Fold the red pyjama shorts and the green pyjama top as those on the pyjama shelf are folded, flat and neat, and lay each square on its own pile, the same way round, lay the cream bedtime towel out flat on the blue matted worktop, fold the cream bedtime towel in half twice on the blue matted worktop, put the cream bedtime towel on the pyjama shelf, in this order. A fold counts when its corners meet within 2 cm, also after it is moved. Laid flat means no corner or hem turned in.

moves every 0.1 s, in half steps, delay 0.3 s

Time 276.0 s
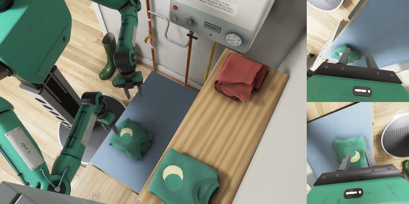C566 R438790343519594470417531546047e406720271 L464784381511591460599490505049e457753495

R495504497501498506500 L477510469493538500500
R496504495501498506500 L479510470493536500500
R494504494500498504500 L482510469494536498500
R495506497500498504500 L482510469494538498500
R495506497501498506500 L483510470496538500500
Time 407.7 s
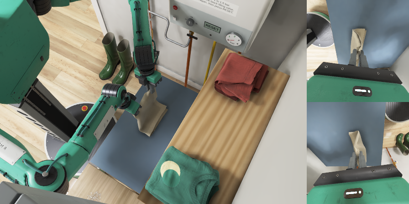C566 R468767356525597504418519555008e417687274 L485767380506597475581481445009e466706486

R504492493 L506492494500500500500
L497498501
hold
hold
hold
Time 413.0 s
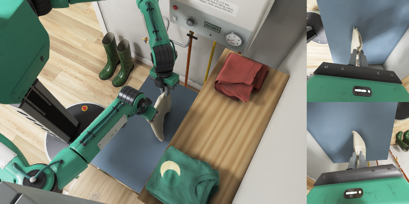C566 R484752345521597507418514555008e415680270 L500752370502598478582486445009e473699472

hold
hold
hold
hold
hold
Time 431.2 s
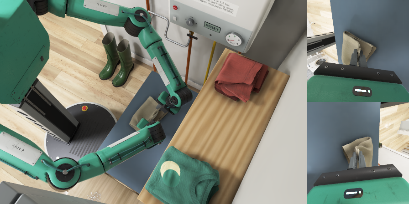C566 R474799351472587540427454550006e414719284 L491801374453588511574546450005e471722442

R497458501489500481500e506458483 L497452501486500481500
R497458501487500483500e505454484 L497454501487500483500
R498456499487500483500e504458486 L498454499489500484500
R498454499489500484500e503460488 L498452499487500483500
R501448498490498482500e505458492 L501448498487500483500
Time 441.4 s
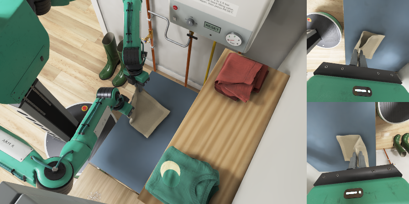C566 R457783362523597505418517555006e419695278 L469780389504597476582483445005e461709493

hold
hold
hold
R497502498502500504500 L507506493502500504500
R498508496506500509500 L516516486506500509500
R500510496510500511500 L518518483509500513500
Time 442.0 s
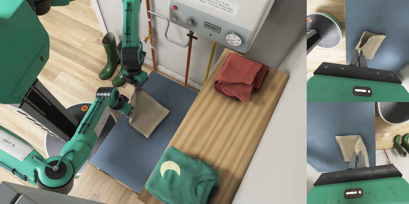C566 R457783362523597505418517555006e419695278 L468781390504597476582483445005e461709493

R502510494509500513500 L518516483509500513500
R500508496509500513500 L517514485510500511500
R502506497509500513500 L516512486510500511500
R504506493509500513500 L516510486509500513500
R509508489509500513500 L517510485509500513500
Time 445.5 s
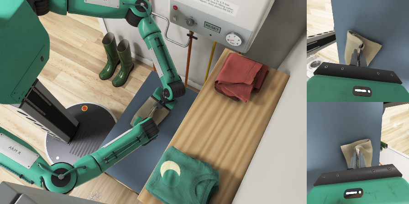C566 R472797351481592534422465552005e414713278 L488797376462592505578535448005e472718454

R480476516489500484500e506466494 L472480518489500484500
R478478517490500486500e508464498 L472482518489500484500
R478480517489500484500 L472484518489500484500
R478488517489500484500 L472490518491500485500
R477494518490500486500 L469498518490500486500
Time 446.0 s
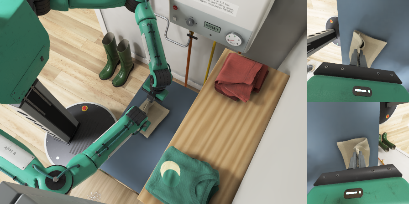C566 R467791354495597525419482555005e414704274 L481791381475597496581519445004e470714470

R475498517493500488500 L465506521490500486500
R474502514493500488500 L465512521490500486500
R478502512493500488500 L470514517490500486500
R491500504499500497500 L488508507497502493500
R505498492506500509500 L509500494506502506500
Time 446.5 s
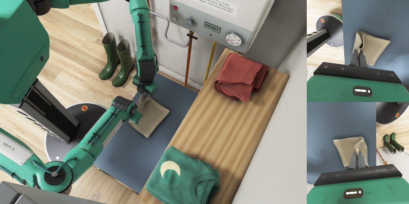C566 R462789359508598516417497556005e416699275 L474789386489598487583502444004e466712482

R520498480511500516500 L527494479512500515500
R528498475513500520500 L537492471514500519500
R528504475513500520500 L536496473513500520500
R528510478514500519500 L532504475513500520500e524502432
R525518480513500517500 L527514479515500521500
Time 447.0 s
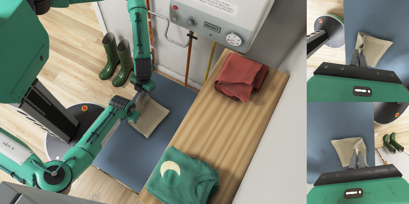C566 R461789359505598518417494556005e416700275 L473791387488598487583502444004e465713482

R523524479511500519500 L526520481515500521500
R522530481513500520500 L523526482516500520500
R519532481513500517500 L521528482514500519500
R516534482511500516500e506538535 L518532483514500519500
R514536485511500516500e508538543 L517536485514498519500
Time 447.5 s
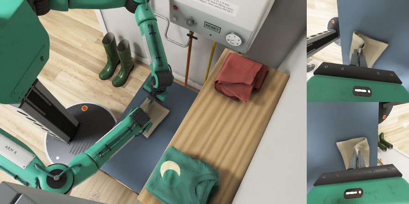C566 R469793354488595529420473554005e415707276 L483794381469595499580525445005e471715466

R508526491509502513500e506532535 L511528490510500514500
hold
R497500498502500501500 L497500501502500501500
hold
hold
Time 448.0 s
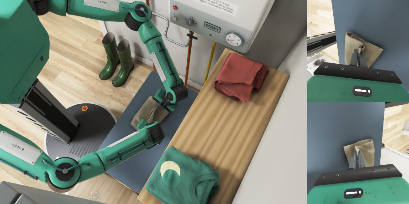C566 R475802350473588539426455550005e415717283 L488803376454588510574545450005e471721447

R498498499
R498498499499500502510
R497498501498500499504
R497500501
R497502498498500496505
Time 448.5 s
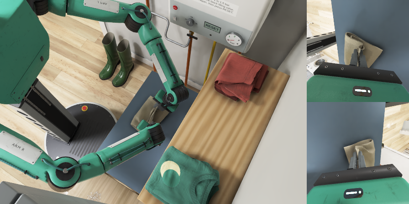C566 R475802350473588540426455550005e415718284 L488803376453588511574545450005e471721447

R497502498498500496516
R499502497498500496500
R499504497498500496500
R500502496495500492500
R503502495493500488500
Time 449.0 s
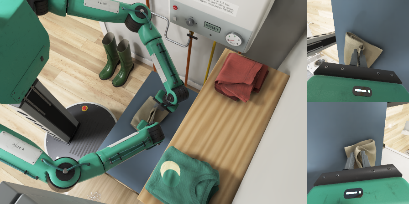C566 R475803349475589538425457550024e415717283 L488803376453588511574545450005e471721447

R510502492491500487500 L498498499
R513502487491500487500 L501498498
R517502485490500486500 L501498498
R517502485490500486500 L501498498
R515502488491500485500 L499500497
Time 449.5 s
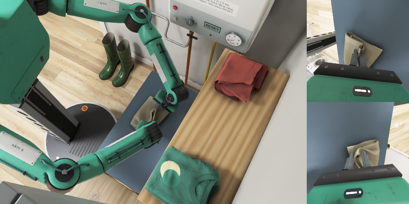C566 R476804348482592534422465553024e415716282 L488803376453588511574545450005e471721447

R511500490492500486500e506486499 L499500497500500500510
R505496492493500488500 L499500497500500500504
R502492494494500491500 L501498498
R499486494 L501498498500500500504
R497480493498500496500 L501500498500500500514
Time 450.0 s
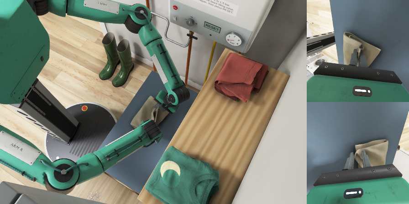C566 R481805345494596526419480555024e415713281 L489803376453588511574545450014e471721446

R495474492496500495500 L499500497
R495470492496500495500 L499500497500500500508
R495464492496500495500
R494462494496500495500 L501500498
R496468495498500496500
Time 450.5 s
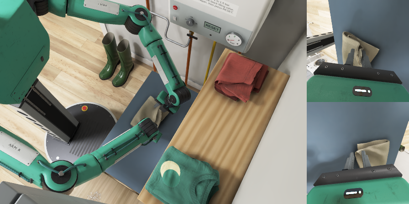C566 R481801343499598521418487556024e415708278 L490804375453588511574545450022e471722444

hold
hold
R497498501
L497498501500500500505
L501496498499500497500
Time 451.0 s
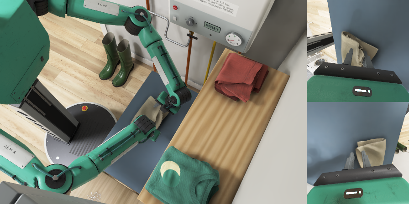C566 R481794341503598519418491556024e415703274 L491804375453588511574546450030e471722443

L506494494495500492505
L510490492494500491500
L508488491492500490500
L506486494493500488500
L504484498491500487500
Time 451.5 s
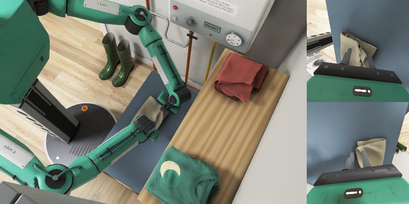C566 R481794342503598519418491556024e415703274 L492804374456589509575542449040e471721444

L501480498491500487500
L501476498491500487500
L499470497491500487500e505480522
L498466499491500487500e506476525
L498474499494500491500
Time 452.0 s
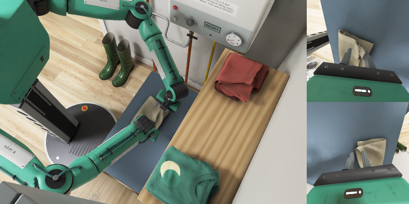C566 R481794342503598519418491556024e415703274 L494800373466594502579530446040e472719450

hold
L498496499
hold
hold
hold
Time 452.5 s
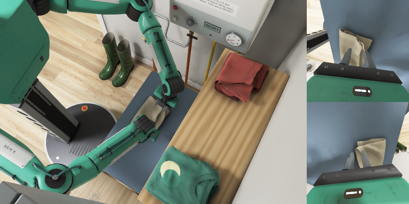C566 R481794342503598519418491556024e415703274 L494794373473596497581521445040e473715456

hold
L503504499506500509495
L507508497514500519490
L509512494519500526500
L506512494519500526496
L502512497517500525500
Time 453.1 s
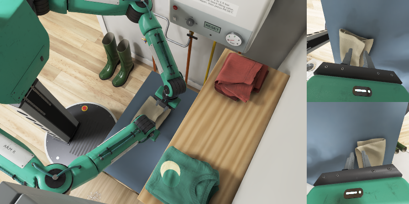C566 R480794342503598519418491556024e415703274 L495795373468595500580527446030e473715454

L500510500517500525500
L497514501514500519500
L494516501510500514500
L494516501508500510500
L494510501508500510500
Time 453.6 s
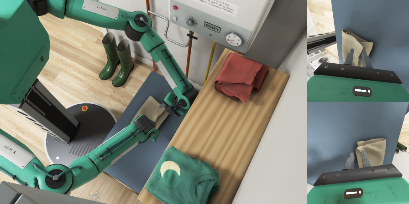C566 R481794342503598519418491556024e415703274 L497800372446583516569555453026e471720431

L493504503
L490500505
L487498509
L486498510
L485500509
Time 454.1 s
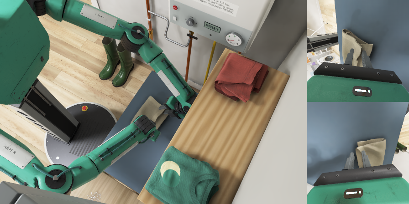C566 R481794341503598519418491556024e415703274 L496803372440578520565562456026e468723423

L485500509
L488498507
hold
hold
hold
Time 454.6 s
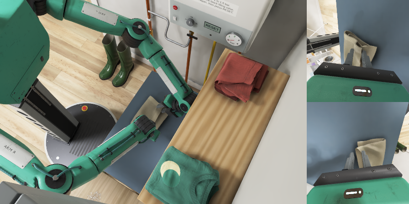C566 R481794342503598519418491556024e415703274 L493803374440578520565561456026e469723429

L494498501495500492504
L491498504489500484508e511488545
L491496506487500480500
L493498507486500481500
L495500504485500479500
L494500501485500476500
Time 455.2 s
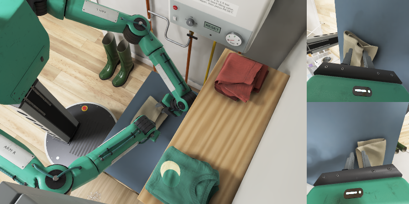C566 R481794341503598519418491556024e415703274 L492803374445582517569556454034e471722435

L494500501483500475500
L496500502483500478494
L499500502490500486500
L500500500496500495492
L502500497
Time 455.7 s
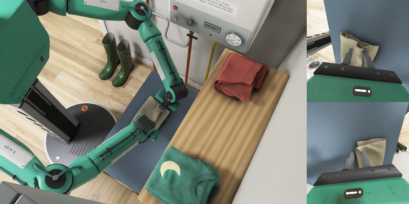C566 R481794342503598519418491556024e415703274 L491803375463593505578533447034e472719451

L503500495500500500493
L503500495
L504500498500500500495
L504498498
L505498496500500500497
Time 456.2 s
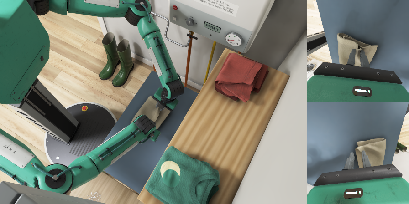C566 R481794342503598519418491556024e415703275 L492803375469595500580526446015e471719455

L505500496
L503500495500500500495
L500498496
L499498497
hold
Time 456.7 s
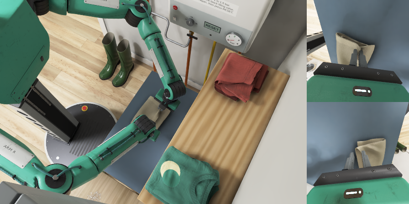C566 R481794342503598519418491556024e415703275 L494804374469595500580526446006e471720453

hold
hold
L501498498
L507498497
L508498495
L508498495
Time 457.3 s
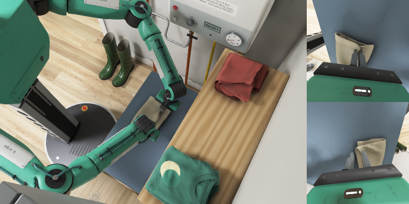C566 R481794342503598519418491556024e415703274 L495804374469595500580526446004e471720452

L507498497
L507496497
L506496494
L506498494
hold
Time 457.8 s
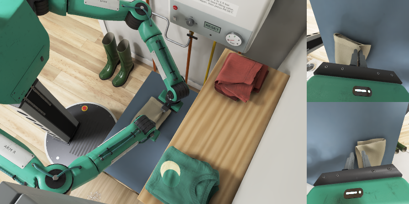C566 R481794342503598519418491556024e415703274 L497804373469595500580526446004e471720450

hold
hold
hold
L497498501499500497510
L498498499498500496508
L498498499498500496500e501496498
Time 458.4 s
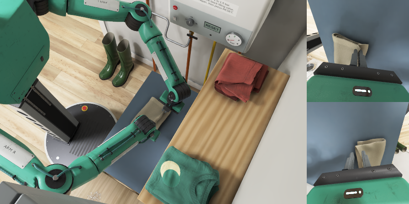C566 R481794342503598519418491556024e415703274 L499804372469595500580526446004e471720448

L501498498498500496506e502494497
L502498497496500495500
L502498497496500495500
L503498495495500492500
L506498494495500490500
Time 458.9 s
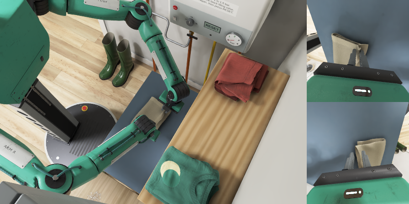C566 R481794342503598519418491556024e415703274 L499804372471596499580523445015e472719449

L510500492493500488500
L511500490491500487500
L510500492491500487500
L506498494491500487500
L499488497491500487500
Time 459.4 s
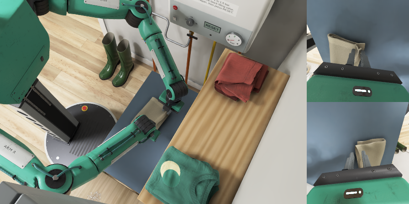C566 R481794342503598519418491556024e415703274 L501805370480598493582513444018e472719452

L496474502493500488500
L492454505492500490500
L488446507492500490500
L491460504495500492500
hold
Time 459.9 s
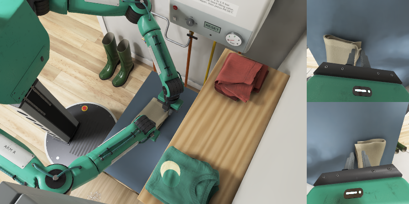C566 R481794342503598519418491556024e415703274 L502801369490599486583500444018e471717460

L497498501500500500500
hold
hold
hold
L492514502502500501500
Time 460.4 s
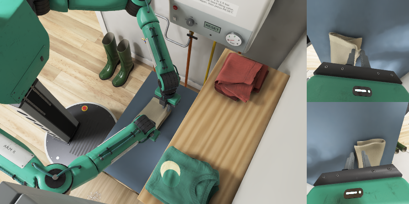C566 R481794342503598519418491556024e415703275 L501795370495598483583495444018e471715463

L489530502502500504500e500508486
L491536504502500504500e498514485
L495528504502500504500e497514486
L491522504502500504500
L492512502503500502510
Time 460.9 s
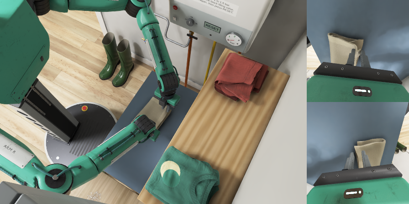C566 R480794342503598519418491556024e415703274 L500798371493598484583497444018e471716462

L496506500
hold
hold
L500496500500500500510
hold
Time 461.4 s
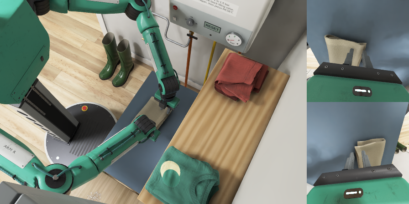C566 R481794342503598519418491556024e415703274 L499804371490599486583500444028e471718460

L501498498500500500510
hold
L499498497
L498492499498500499500
L498486499498500496500
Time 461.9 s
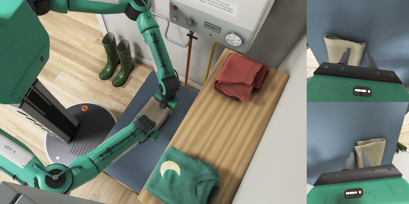C566 R481794342503598519418491556024e415703274 L500804371490598486583500444048e471718460

L497478501498500496500
L496470500498500496500
L496462500498500496500
L494462501498500496500
L497474501
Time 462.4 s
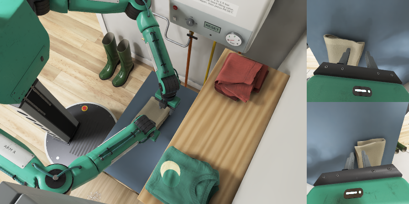C566 R481794342503598519418491556024e415703274 L500802371492598484583498444048e471717461

hold
hold
hold
R494498501502514501500
R492498505502530501504e502498501
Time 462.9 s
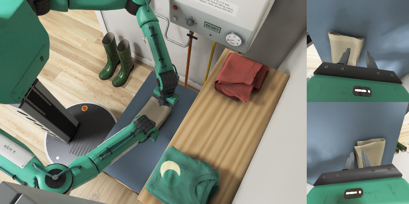C566 R481794342503598519418491556024e415703274 L500795371494598483583495444048e471714464

R492500505502536501500e502496501
R492500505501536503500
R492500505501536503500
R492500505501534503504
R493500503502534501500
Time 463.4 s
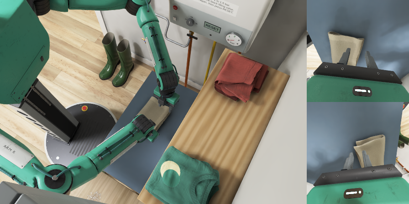C566 R480794342505598519428490569028e415702274 L500795371494598483583495444048e471714464

R493502503502536501500
R494502506502536504500e502500504
R494502506502536504504e504496505
R495500504502536501500
R494502506501534503500
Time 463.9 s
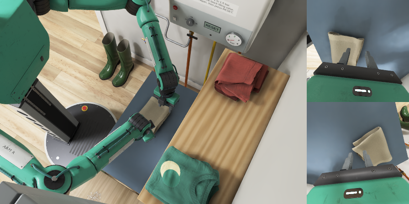C566 R479795343509598518455488589032e414703273 L500795371494598483583495444048e471714464

R494502506502534501500
R494504506502536501500
R497504505502536501500
R497504508502536501500
R497504508502536501500e504504509
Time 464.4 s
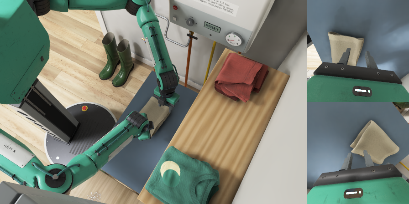C566 R478796345512598516486486598036e415702274 L500795371494598483583495444048e471714464

R496506507502534501500e504504509
R497506505503534499500e505508510
R497508505503536499500
R498508506502536501500
R497508505503536502500
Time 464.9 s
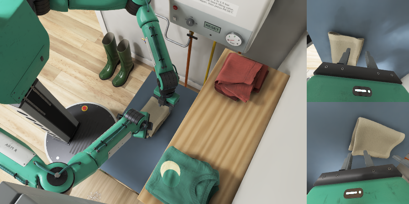C566 R478798347515598513520484597036e415703276 L500795371494598483583495444048e471714464

R498510503502536501500
R496512502502532501500
R496516502502520501500e502512511
R496520500
R498524499
